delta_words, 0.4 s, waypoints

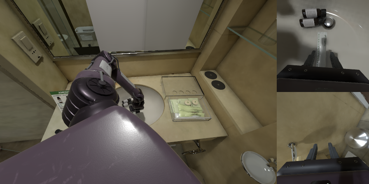R 346 608 -157, 80 58 18, -49 79 -36, 36. L -26 816 426, -10 96 24, 95 3 30, 48. Base. Head 57 52. Camera 1495, 0 79 61, 100 0 0

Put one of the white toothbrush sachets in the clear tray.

R right 1 L left 6 down 5 away 2 ccw 2 B500500500
